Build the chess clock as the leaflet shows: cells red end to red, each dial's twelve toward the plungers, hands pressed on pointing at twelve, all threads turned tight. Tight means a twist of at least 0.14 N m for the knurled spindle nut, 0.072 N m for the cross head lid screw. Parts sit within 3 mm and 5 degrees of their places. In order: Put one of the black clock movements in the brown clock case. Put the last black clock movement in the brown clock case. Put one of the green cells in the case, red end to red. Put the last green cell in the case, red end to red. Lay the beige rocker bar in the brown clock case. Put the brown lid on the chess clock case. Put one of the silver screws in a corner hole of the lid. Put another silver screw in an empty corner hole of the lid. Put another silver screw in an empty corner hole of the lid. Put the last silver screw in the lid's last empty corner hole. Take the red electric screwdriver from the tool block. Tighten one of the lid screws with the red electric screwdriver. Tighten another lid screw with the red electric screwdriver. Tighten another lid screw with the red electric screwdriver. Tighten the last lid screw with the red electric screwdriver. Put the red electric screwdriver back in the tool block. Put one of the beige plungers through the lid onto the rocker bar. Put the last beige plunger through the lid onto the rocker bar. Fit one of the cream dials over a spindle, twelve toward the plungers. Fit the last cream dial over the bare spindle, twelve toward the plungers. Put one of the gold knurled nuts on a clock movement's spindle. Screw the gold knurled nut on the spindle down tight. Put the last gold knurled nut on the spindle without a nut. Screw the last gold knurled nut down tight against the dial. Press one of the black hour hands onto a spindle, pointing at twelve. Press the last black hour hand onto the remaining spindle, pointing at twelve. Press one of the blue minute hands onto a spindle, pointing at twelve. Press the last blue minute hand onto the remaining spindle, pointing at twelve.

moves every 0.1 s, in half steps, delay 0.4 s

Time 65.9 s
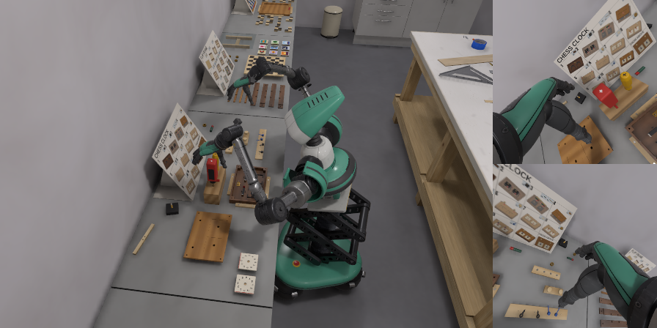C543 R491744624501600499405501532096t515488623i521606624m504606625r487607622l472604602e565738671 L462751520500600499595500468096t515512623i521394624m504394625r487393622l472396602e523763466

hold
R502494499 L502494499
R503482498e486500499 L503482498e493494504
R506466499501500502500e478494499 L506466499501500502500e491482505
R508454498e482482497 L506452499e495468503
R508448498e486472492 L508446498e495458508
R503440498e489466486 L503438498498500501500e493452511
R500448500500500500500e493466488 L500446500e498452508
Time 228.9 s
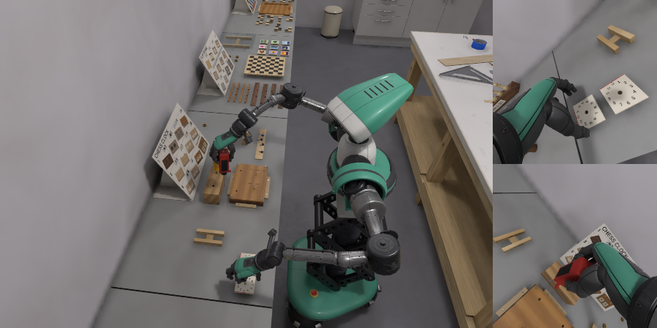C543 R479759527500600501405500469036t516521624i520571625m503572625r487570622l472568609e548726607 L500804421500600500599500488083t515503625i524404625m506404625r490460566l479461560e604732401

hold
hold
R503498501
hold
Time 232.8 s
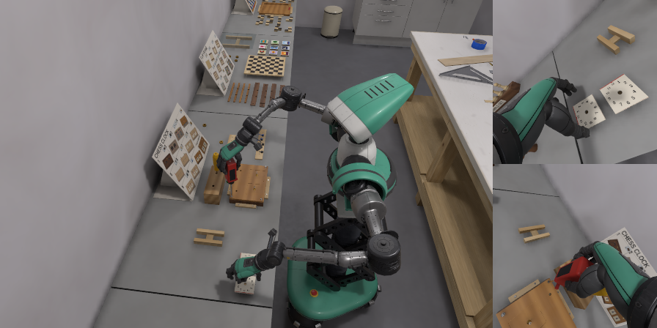C543 R484767526501600500409501459036t515521624i521571625m505572626r488570621l472568609e548730609 L500804421500600500599500488083t515503625i524404625m506404625r490460566l479461560e604732401

hold
hold
hold
R498512501
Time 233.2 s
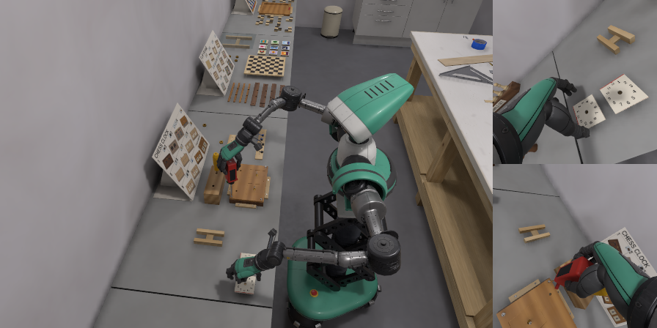C543 R484767526501600500409501459036t515521624i521571625m505572625r488570621l472568609e548730609 L500804421500600500599500488083t515503625i524404625m506404625r490460566l479461560e604732401

hold
hold
R501510502500502500500
hold
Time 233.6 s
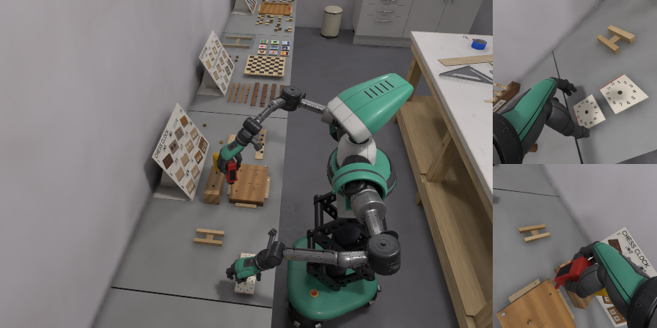C543 R484768526501600500409501459036t515521624i521571625m505572625r488570621l472568609e548730609 L500804421500600500599500488083t515503625i524404625m506404625r490460566l479461560e604732401

hold
R498510501501502497500
hold
hold
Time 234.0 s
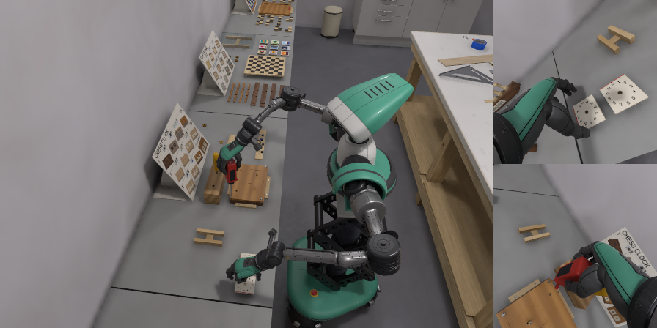C543 R484768526501600500408501460036t516521624i521571625m505572625r488570621l472568609e548730610 L500804421500600500599500488083t515503625i524404625m506404625r490460566l479461560e604732401

hold
R501508502500502500500
hold
hold
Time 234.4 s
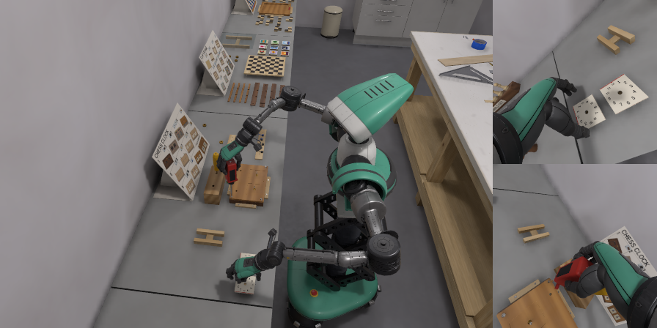C543 R484768526502600500408501461036t516521624i521571625m505572625r488570621l472568609e548730609 L500804421500600500599500488083t515503625i524404625m506404625r490460566l479461560e604732401

R500498500500500500500
hold
hold
hold
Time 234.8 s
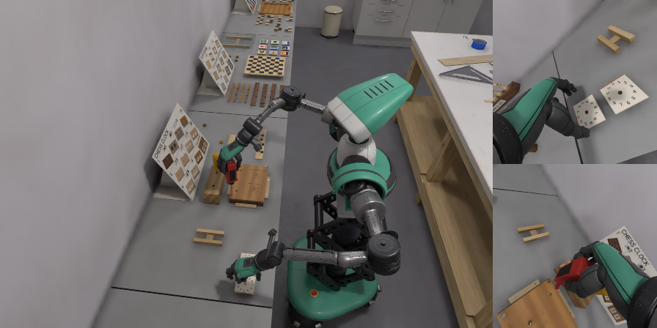C543 R484768526501600500408501461036t515521624i521571625m505572626r488570622l472568609e548730609 L500804421500600500599500488083t515503625i524404625m506404625r490460566l479461560e604732401

hold
Rt506537486
hold
R500498500500492500500
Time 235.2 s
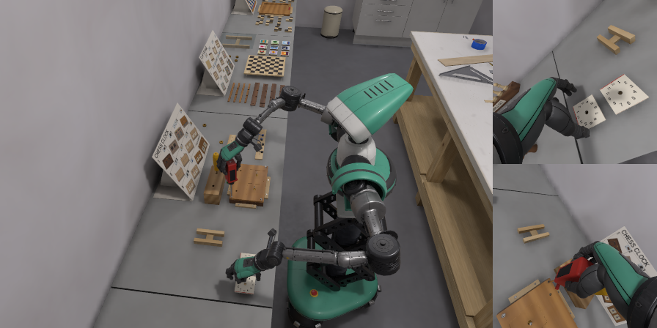C543 R484768526501600500408501461036t514521624i521571625m505572626r488571622l472568609e548730609 L500804421500600500599500488083t515503625i524404625m506404625r490460566l479461560e604732401

R500498500500478500500
R500498500500478500500
R501498502500488500500
R501494502
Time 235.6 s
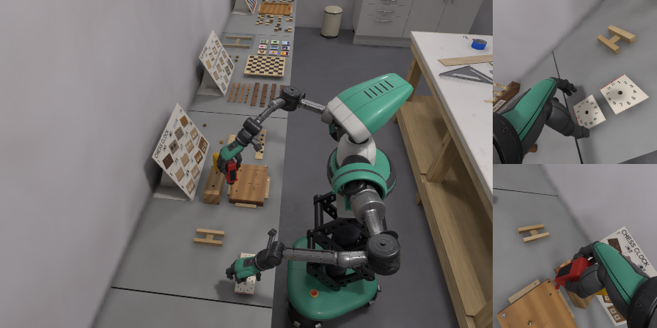C543 R484768526501600500408501460036t515521624i521571625m505572626r488571622l472568609e548730610 L500804421500600500599500488083t515503625i524404625m506404625r490460566l479461560e604732401

R502490499
Rt501536487m500488496
R502492499
hold
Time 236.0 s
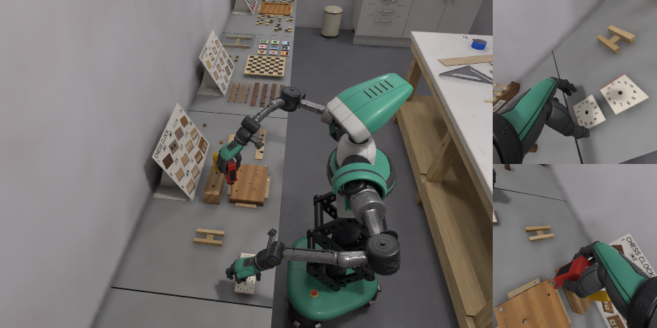C543 R484768526501600500414501449036t518521624i521572625m505572626r488569621l472568609e548731611 L500804421500600500599500488083t515503625i524404625m506404625r490460566l479461560e604732401

hold
hold
R513478499
R533460496500502500500t500536487
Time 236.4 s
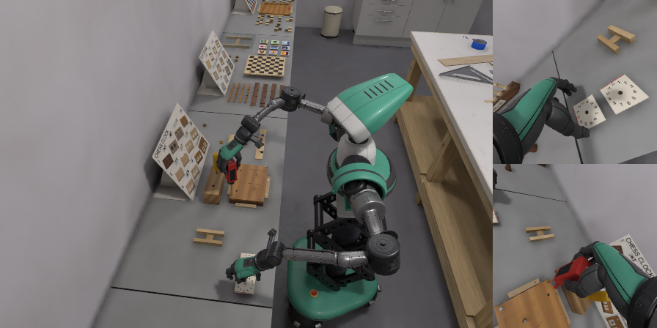C543 R484767526501600500414501449036t518521624i521572625m505572626r488569621l472568609e548731610 L500804421500600500599500488083t515503625i524404625m506404625r490460566l479461560e604732401

R575460492498508501500
R614478487500512500500e520474532
R632496485500514500500e519472528
R625508487500514500500e515476517
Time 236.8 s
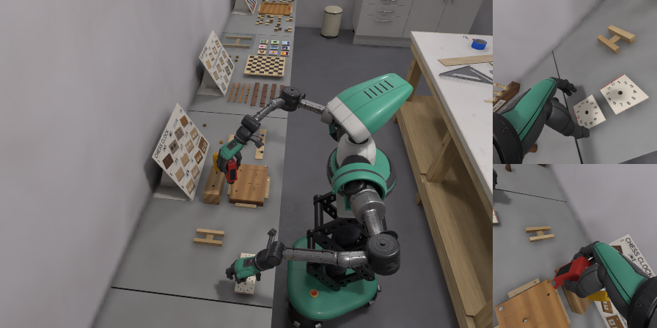C543 R486763525501600500413501450036t517521624i521572625m504572626r488569621l472568609e549729611 L500804421500600500599500488083t515503625i524404625m506404625r490460566l479461560e604732401

R597516490500510500500
R564516494
R533512496t499536487
hold
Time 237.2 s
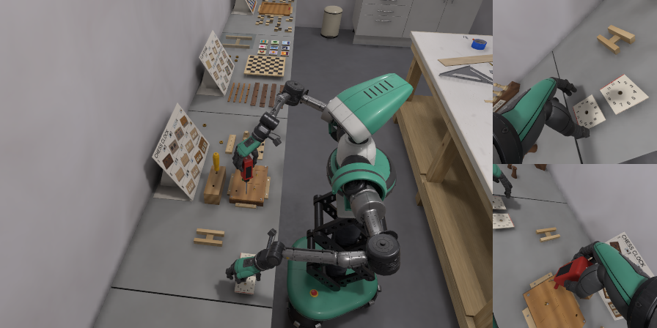C543 R508761523500600500410500457036t517521624i521572625m504572626r488569622l472568609e552724617 L500804421500600500599500488083t515503625i524404625m506404625r490460566l479461560e604732401

hold
hold
hold
hold
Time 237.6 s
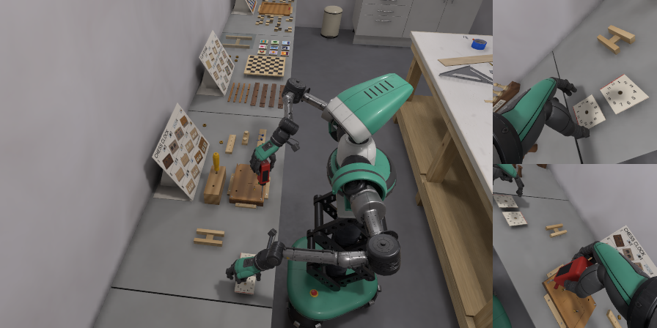C543 R519764522500600500408500460036t516521624i521572625m504572626r488570622l472568609e553724617 L500804421500600500599500488083t515503625i524404625m506404625r490460566l479461560e604732401

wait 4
R497504502
R493508504
R496510505
R499508503
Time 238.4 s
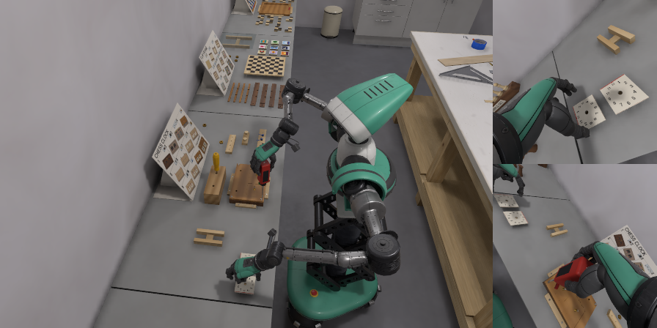C543 R519764522500600500408500460036t516521624i521572625m504572626r488570622l472568609e553724617 L500804421500600500599500488083t515503625i524404625m506404625r490460566l479461560e604732401

hold
R500500500
hold
hold
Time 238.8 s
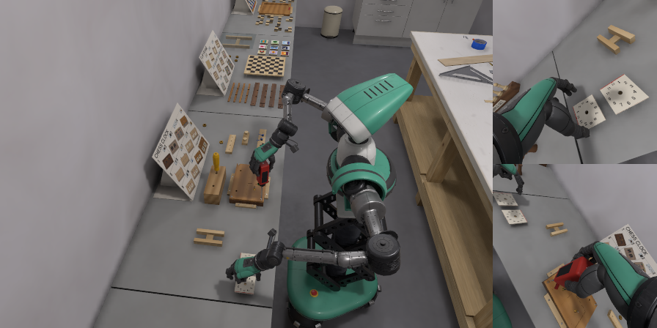C543 R518767523500600500408500460036t516521624i521572625m504572626r488570622l472568609e553726618 L500804421500600500599500488083t515503625i524404625m506404625r490460566l479461560e604732401

hold
R500504500
R500508500
R503510501502500499500
R501512502
hold
R500514500
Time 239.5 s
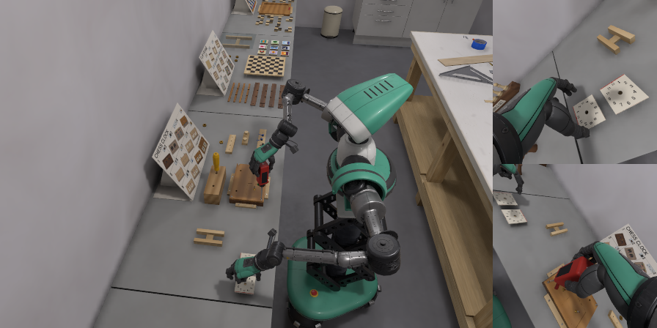C543 R518767522500600500408500460036t515521624i521572625m504572626r488570622l472568609e553726618 L500804421500600500599500488083t515503625i524404625m506404625r490460566l479461560e604732401

R501514502
hold
hold
hold
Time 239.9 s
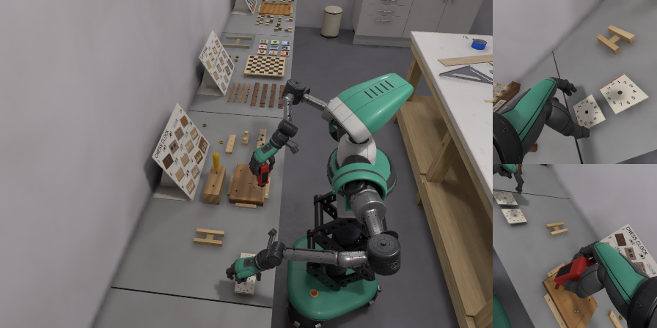C543 R518767522500600500408500460036t515521624i521572625m504572626r488570622l472568609e552726617 L500804421500600500599500488083t515503625i524404625m506404625r490460566l479461560e604732401

hold
hold
R501514502
hold
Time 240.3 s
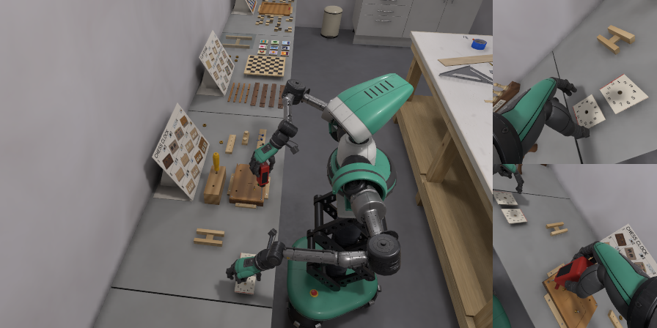C543 R518767522500600500408500460036t515521624i521571625m504572626r488570622l472568609e552726618 L500804421500600500599500488083t515503625i524404625m506404625r490460566l479461560e604732401

hold
hold
R498514501
hold
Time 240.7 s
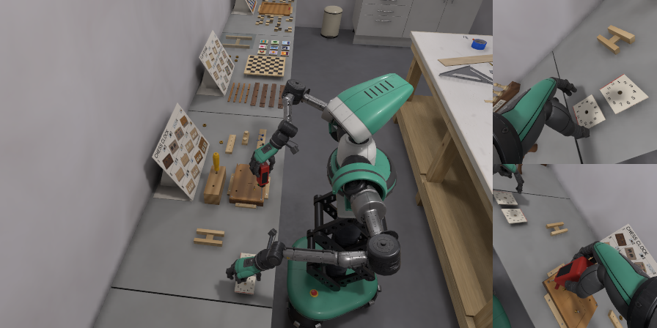C543 R518767522500600500408500460036t515521624i521571625m504572626r488570622l472568609e552726618 L500804421500600500599500488083t515503625i524404625m506404625r490460566l479461560e604732401

hold
R501514502t502536487
hold
hold
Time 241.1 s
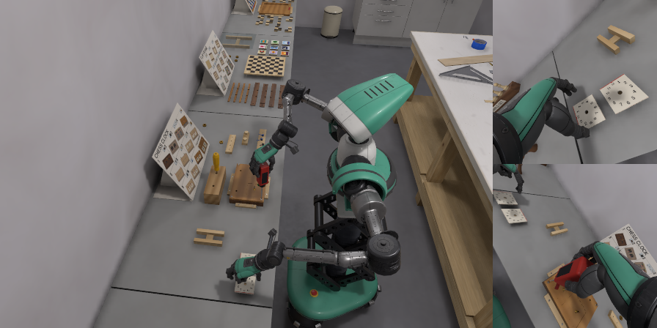C543 R518767522500600500408500460036t515521624i521571625m504572626r488570622l472568609e552726617 L500804421500600500599500488083t515503625i524404625m506404625r490460566l479461560e604732401

hold
hold
hold
R501510502
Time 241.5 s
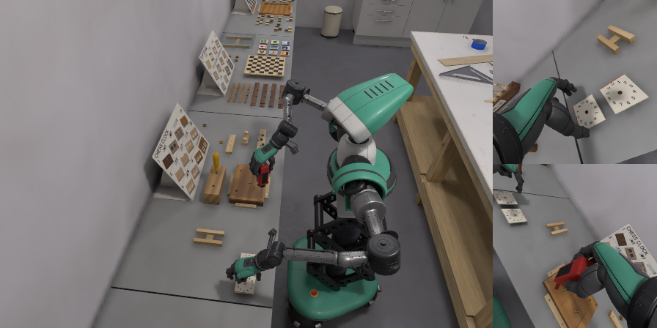C543 R518768522500600500408500460036t515521624i521571625m504572626r488570622l472568609e552726617 L500804421500600500599500488083t515503625i524404625m506404625r490460566l479461560e604732401

R501508502
R501508502500502500500
hold
hold
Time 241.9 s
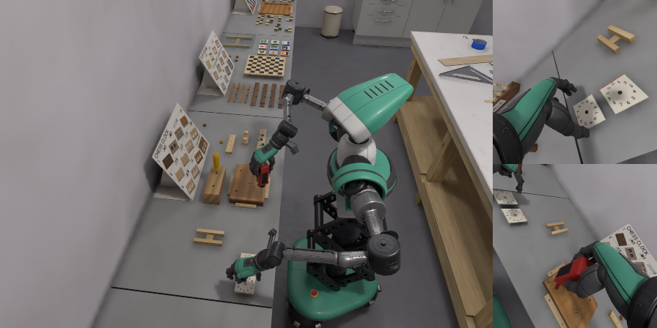C543 R518768522500600500408500460036t515521624i521572625m504572626r488570622l472568609e552726617 L500804421500600500599500488083t515503625i524404625m506404625r490460566l479461560e604732401

hold
R498508501502502499500
hold
R500508500
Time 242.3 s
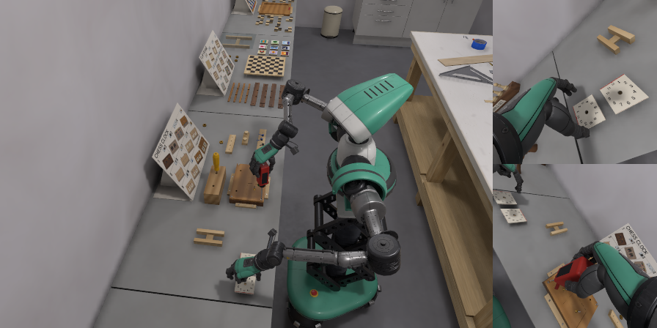C543 R518768522499600500408500461036t515521624i521572625m504572626r488570622l472568609e552726618 L500804421500600500599500488083t515503625i524404625m506404625r490460566l479461560e604732401

hold
R501508502499502498500
hold
R501508502t504536487m500487495
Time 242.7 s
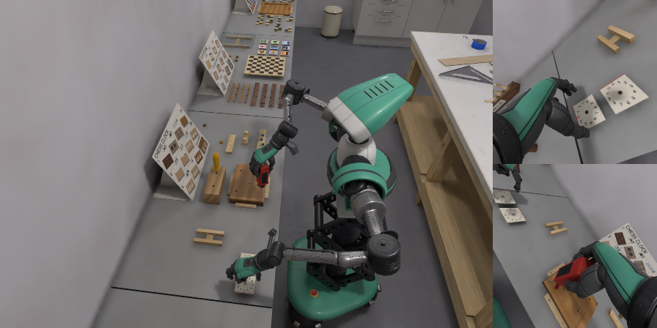C543 R518768522500600501408500461036t515521624i521571625m504572626r488570622l472568609e552726617 L500804421500600500599500488083t515503625i524404625m506404625r490460566l479461560e604732401

R500498500500500500500
hold
hold
hold
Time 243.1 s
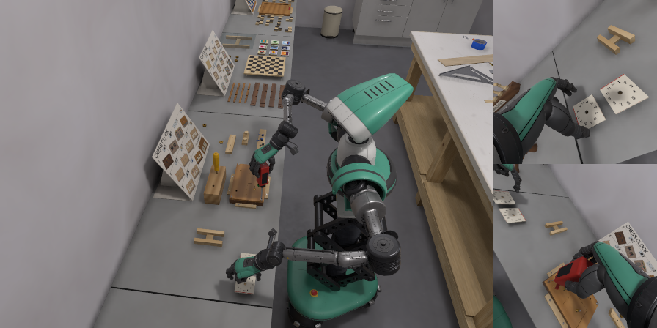C543 R518768522500600500408500462036t514521624i521571625m505572625r488571622l472568609e552726617 L500804421500600500599500488083t515503625i524404625m506404625r490460566l479461560e604732401

hold
R500498500500486500500
R501498502500472500500
R501498502500478500500
R501496502
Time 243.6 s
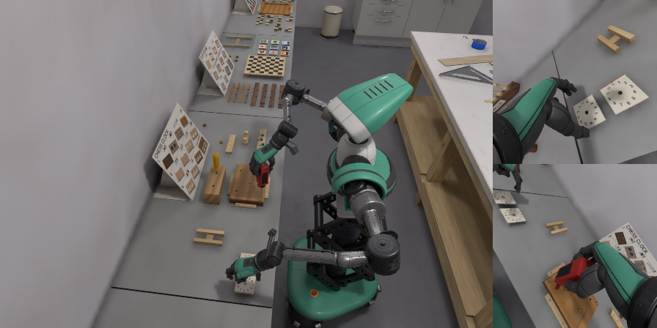C543 R518768522500600500408500461036t514521624i521571625m504572625r488571622l472568609e552726617 L500804421500600500599500488083t515503625i524404625m506404625r490460566l479461560e604732401

R500492500
R500488500
hold
hold
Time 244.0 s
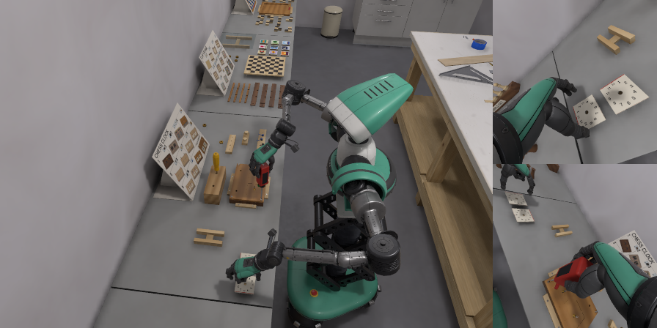C543 R518768523500600500414500449036t516521624i521571625m504572625r488570622l472568609e553728620 L500804421500600500599500488083t515503625i524404625m506404625r490460566l479461560e604732401

hold
R502480508
R504464521500498500500
R508462556500490500500
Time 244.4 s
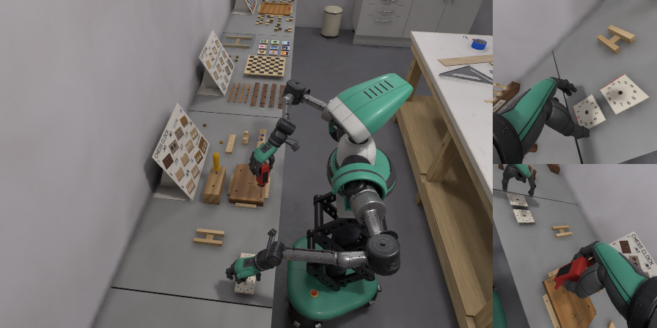C543 R518767523500600500414500449036t516521624i521571625m504572625r488570622l472568609e553728620 L500804421500600500599500488083t515503625i524404625m506404625r490460566l479461560e604732401

R513474593500482500500e559510581
R515488620500474500500e582524600
R518494629500466500500
R519504631502464499500
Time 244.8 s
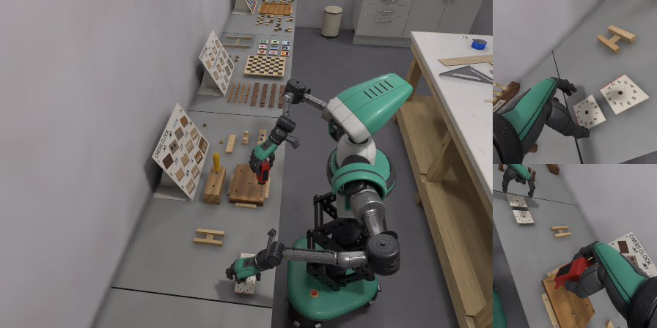C543 R519762527500600500415500447036t516521624i521571625m504572625r488570622l472568609e556727624 L500804421500600500599500488083t515503625i524404625m506404625r490460566l479461560e604732401

R517508628502466499500
R515512617501472497500
R513514602501478497500
R510514578
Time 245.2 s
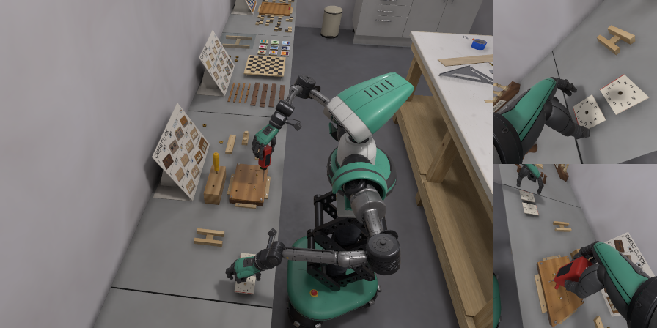C543 R522760550499600500426499432036t516521624i521571625m504572625r488570621l472568609e576733644 L500804421500600500599500488083t515503625i524404625m506404625r490460566l479461560e604731401

R508512551
R504506526
hold
hold
